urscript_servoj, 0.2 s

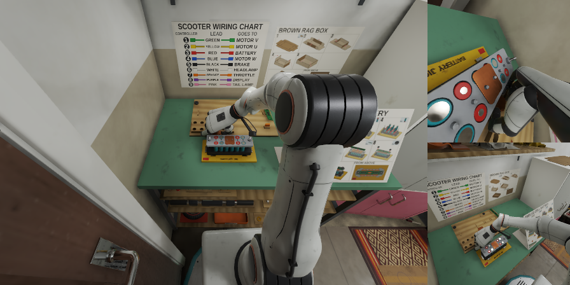R joints 3 17 111 37 58 -157, 620 103 11, 39 -1 -92, -10 99 -5, 25, tips 24 34 155, 24 99 156, 9 62 106, -14 57 94, -30 55 85. Torso joints 371. Base. Camera 20 152 635, 66 -4 -75, -5 -100 0
servoj([0.0524, 0.3031, 1.9287, 0.6469, 1.0130, -2.7397])
rq_move(209)
set_thumb([0.024, 0.034, 0.155])
set_index([0.024, 0.099, 0.156])
set_middle([0.009, 0.062, 0.106])
set_ring([-0.014, 0.057, 0.094])
set_little([-0.030, 0.055, 0.085])
set_torso([0.371])
set_base([0.000, 0.000, 0.0000])

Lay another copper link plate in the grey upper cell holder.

rq_move(227)
set_thumb([0.025, 0.042, 0.155])
set_index([0.025, 0.094, 0.156])
set_middle([0.008, 0.062, 0.106])
set_little([-0.030, 0.056, 0.085])
